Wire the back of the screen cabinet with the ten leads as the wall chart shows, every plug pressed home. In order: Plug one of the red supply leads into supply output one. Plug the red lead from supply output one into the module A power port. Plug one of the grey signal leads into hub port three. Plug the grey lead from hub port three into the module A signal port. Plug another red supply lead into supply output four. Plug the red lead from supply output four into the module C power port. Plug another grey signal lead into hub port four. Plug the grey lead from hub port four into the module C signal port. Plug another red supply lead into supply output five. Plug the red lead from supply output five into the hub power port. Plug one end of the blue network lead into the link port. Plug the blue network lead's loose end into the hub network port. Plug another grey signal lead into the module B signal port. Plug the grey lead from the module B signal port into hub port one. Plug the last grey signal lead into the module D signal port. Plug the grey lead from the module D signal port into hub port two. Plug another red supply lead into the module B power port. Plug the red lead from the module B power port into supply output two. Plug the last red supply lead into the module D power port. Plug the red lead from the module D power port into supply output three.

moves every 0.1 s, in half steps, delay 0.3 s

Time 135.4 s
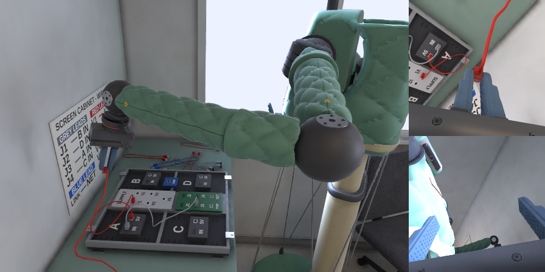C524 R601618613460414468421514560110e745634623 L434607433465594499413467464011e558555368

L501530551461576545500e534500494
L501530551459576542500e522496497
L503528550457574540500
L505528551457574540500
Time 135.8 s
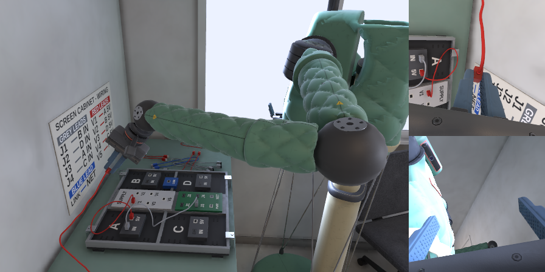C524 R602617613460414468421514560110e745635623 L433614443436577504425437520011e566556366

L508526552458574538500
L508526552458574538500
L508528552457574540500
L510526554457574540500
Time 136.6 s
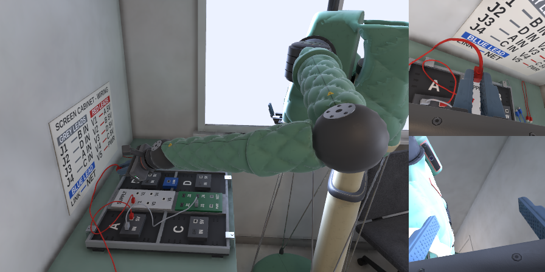C524 R601617613460414468421514560110e745635623 L435626464425549545526459588011e565550366

L515524550461574539500
L515524548463574538500
L518526547464576538500
L518524547467576539500
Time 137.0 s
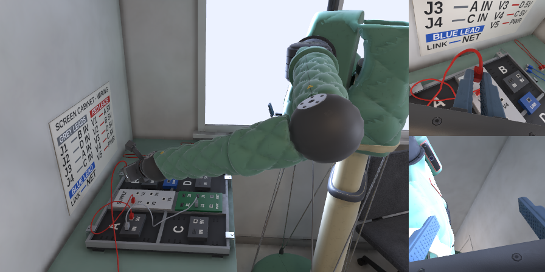C524 R601618613460414468421514560110e745635623 L437632475442545568575497566011e555546368

L518524545467578539500
L519524542469578538500
L521524541470578536500
L520522540471582533500
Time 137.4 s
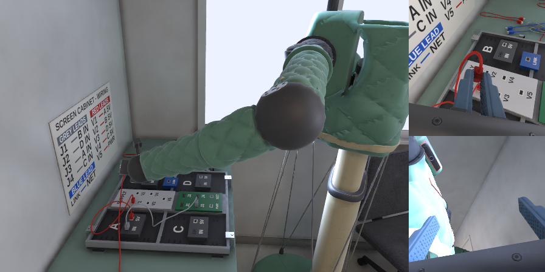C524 R601618613460414469421514560110e745635623 L440638484470552580594533514011e541542372

L519522538471582531500
L519522536472582529500
L518522534472584529500
L518522532471586527500
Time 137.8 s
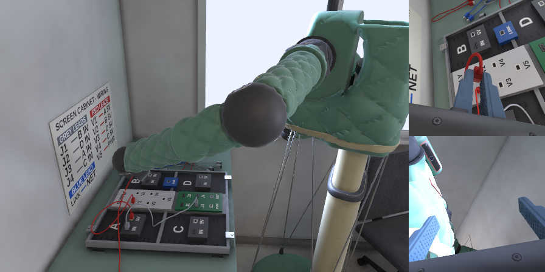C524 R601618613460414469422514560110e745635623 L444644492501565576573551455011e527544378

L515520531472584523500e418518556
L515518531472586518500e415516566
L512516528472590516500e411510573
L512520530469592515500
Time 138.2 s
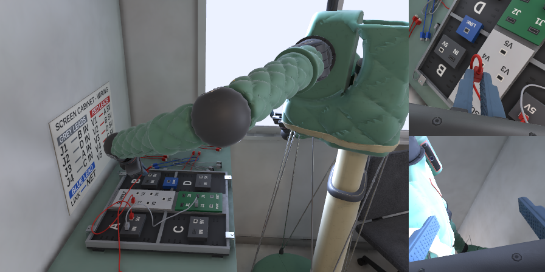C524 R601618613460414469422514560110e745635623 L447649499526581553523548415011e513549387

L509518526469588513500
L509516526468586511500
L509514525467586507500
L507514527463588502500e418510605
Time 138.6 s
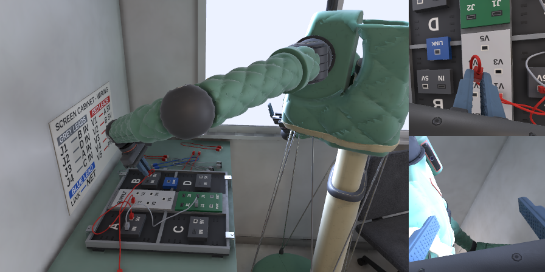C524 R601618613460414469421515560110e745635623 L448654504538591514463529412011e496551401

L505514528460584501500e421508612
L502512529458582502500e426504615
L501510527456578501500
L500510525457572498500
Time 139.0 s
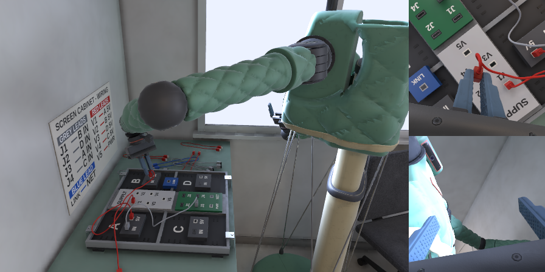C524 R601618613460414469422514560110e745635623 L449658509530591470416509446011e480554418

L501518521466554499500
L501532516477534502500
L503550508490516501500
L503562503
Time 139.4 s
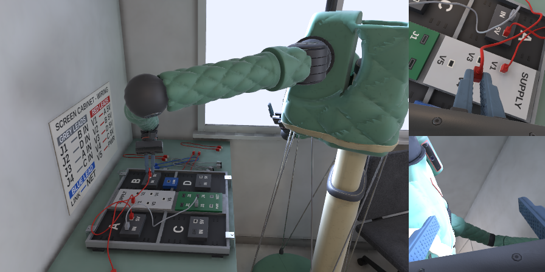C524 R601617613460414469421514560110e746635623 L448660514504576435400501495011e467555440

L504564499
L504558501
L503534501
L503510501
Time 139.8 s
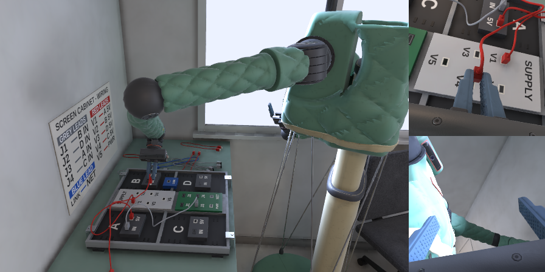C524 R601617613460414469421514560110e746635623 L448672516496571430400500505011e463560451

hold
hold
hold
hold
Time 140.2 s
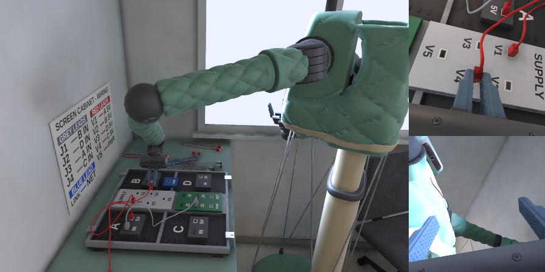C524 R601618613460414469422514560110e746635623 L448678516496571430400500505011e463564454

hold
hold
hold
L502508499517502500500
L502518499532502500500e518494454
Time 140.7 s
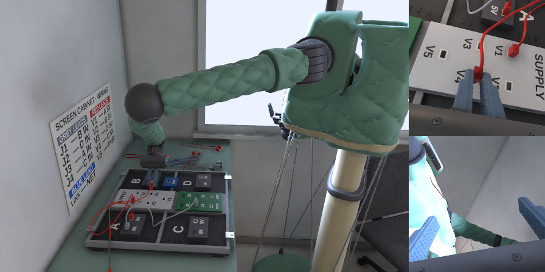C524 R601618613460414468421514560110e746635623 L448678516496572430400500505011e463564453

L503518497527500499500
L502512499
L502506495
L502502493496500499500
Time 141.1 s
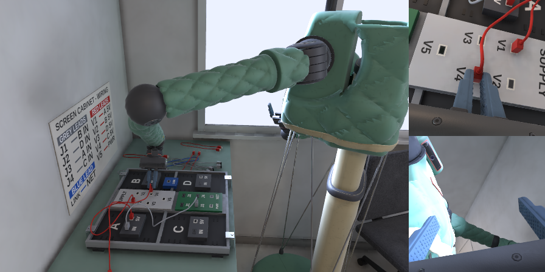C524 R601617613460414468421514560110e746635623 L448681516496580440400500506011e465564448

L502502493485500501500
L502504499475500502500
L504506505473500503500
L505508507479500501500
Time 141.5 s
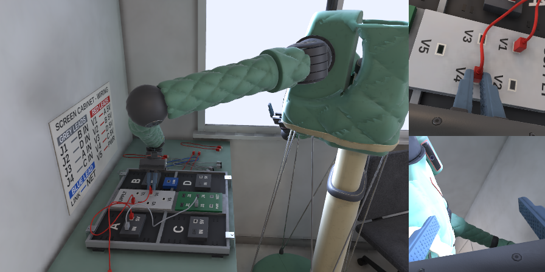C524 R601618613460414469422514560110e745635623 L448682515496580441400500506011e466564446

L505508507
L503510508
L501512504
L502512499506500500500
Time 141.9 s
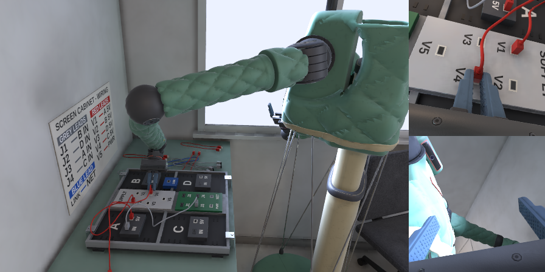C524 R601618613460414469421514560110e745635623 L448683515496568427400500506011e462567456

L501506497
L503508497
hold
L503506501
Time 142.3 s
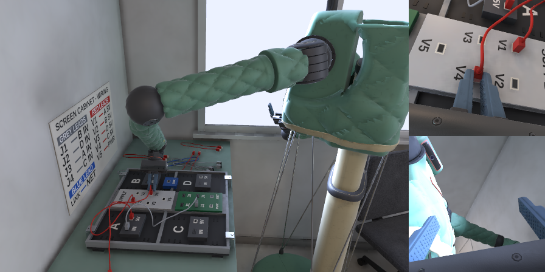C524 R601618613460414468421514560110e745635623 L448684516496569428400500506011e462568458

L502504499
L502500499
hold
hold
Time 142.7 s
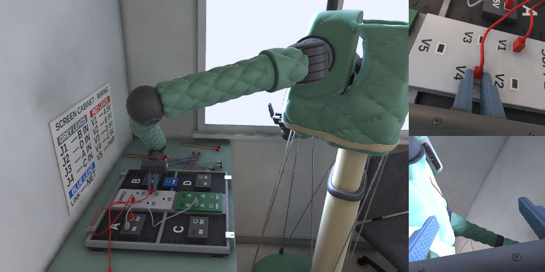C524 R601618613460414469421514560110e745635623 L448684516496569428400500506011e462568458

L502500499503502501510
hold
hold
hold
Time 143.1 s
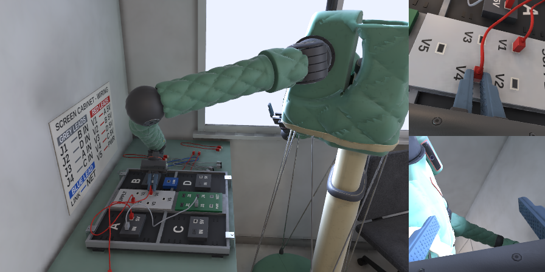C524 R601618613460414469421514560110e745635623 L448684516496570428400500506011e462567457

hold
hold
L506480517
L505464532
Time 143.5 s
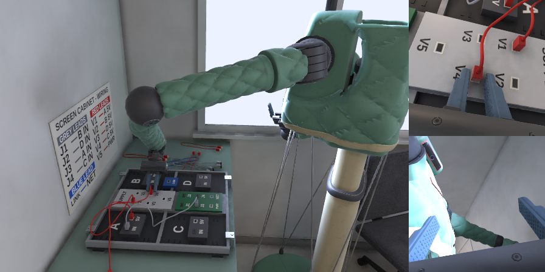C524 R601618613460414469422514560110e745635623 L448684516495570429400500507021e462567457

L506450547
L504446549
L504438554e487478534
L504434549500498500500e487474530
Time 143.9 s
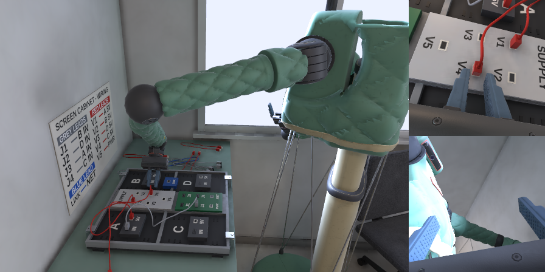C524 R601617613460414468422514560110e746634623 L448680520495570429400500507021e462566458

L504428535500490506500e492472513
L501426515503480516500e498472494
L495442479505466528500e510480461
L489466444507452538500e520492436
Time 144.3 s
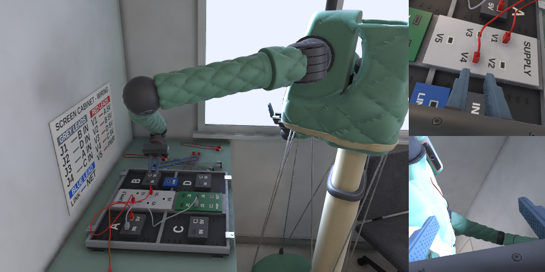C524 R601618613460414469421514560110e746634623 L448668530495571429400499506021e459562463

L486482424507444544500e526496428
L486484422506442547500
L487484426505442545500
L486484429505440545500
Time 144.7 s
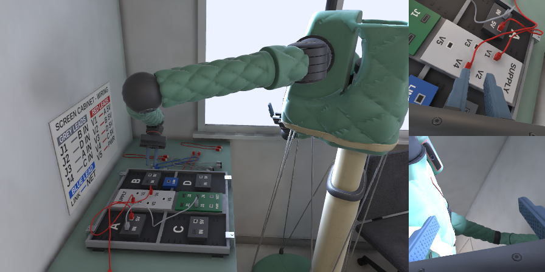C524 R601618614460414469421514560110e746634623 L447658526498572431403482484021e461557454

L486484431502440544500
L488486430502442544500
L488486430502442544500
L488488428502440542500e533488444
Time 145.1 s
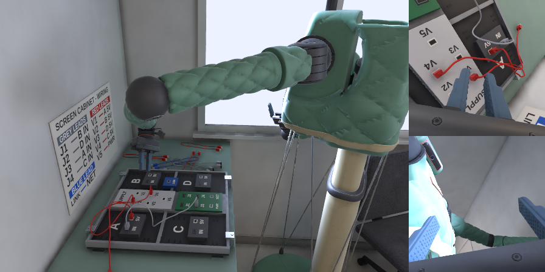C524 R601617613460414468422514560110e746634623 L443655509503576435433453442021e468556438

L486492429499440540500e533490448
L486492431499440540540
L488496430497438541540
L486498431497440541540
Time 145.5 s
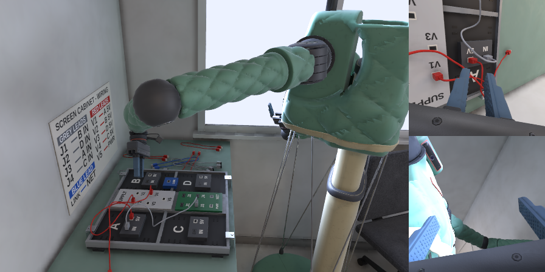C524 R601618613460414468421514560110e746635623 L440654494507578438479441422021e476554424

L486500431495440540540
L488500430494440538521
L488502430493438541500
L488504428493436541500
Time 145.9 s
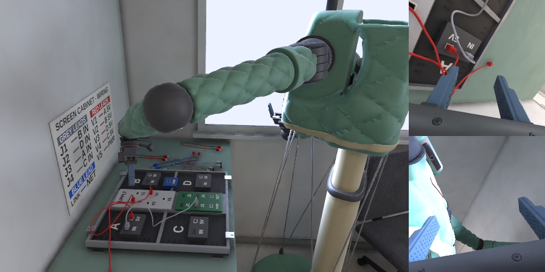C524 R601618613460414468422514560110e745634623 L437654479511580441531441426061e484554414

L486508431492438539500
L486508429490438539500e520492478
L488510428488438538500
L486508431488440538500
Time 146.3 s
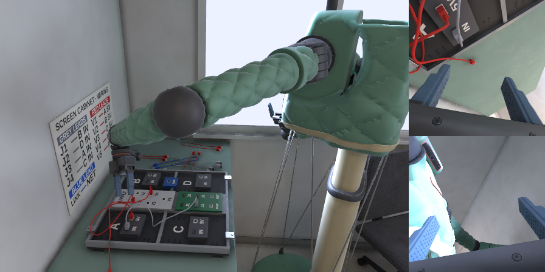C524 R601618613460414468421514560110e745634623 L434655465514581443574453452071e491553406

L488510430488440538500
L488510430486440539500
L488512436485444537500
L490516446488452532500
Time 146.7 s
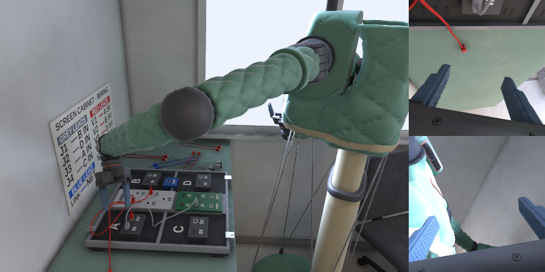C524 R601617613460414468421514560110e745635623 L431658450518580443596474494071e496552401

L496530465492470520500
L499536485
L501526497
hold
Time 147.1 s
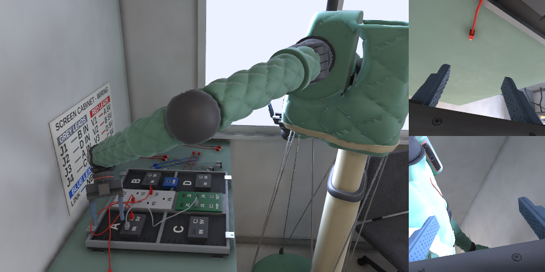C524 R601618613460414468421514560110e745635623 L428661438520580443596497528071e499553398

hold
hold
hold
hold
